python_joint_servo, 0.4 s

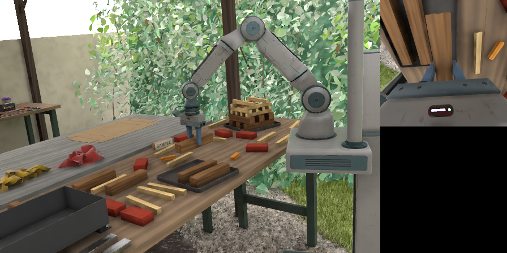R joints -4 34 12 102 -10 45 -40, 558 120 127, 0 -1 -100, 89 -46 0, 40. Torso joints 549. Base. Camera 65 1641 585, 31 -92 -24, -95 -29 -9
arm.servo_j([-0.076, 0.596, 0.216, 1.786, -0.181, 0.782, -0.704])
arm.gripper.move(0.040)
torso.move(0.549)
base.move(0.000, 0.000, 0.000)

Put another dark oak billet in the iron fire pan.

arm.servo_j([-0.158, 0.714, 0.202, 1.659, -0.195, 0.791, -0.629])
arm.gripper.move(0.030)
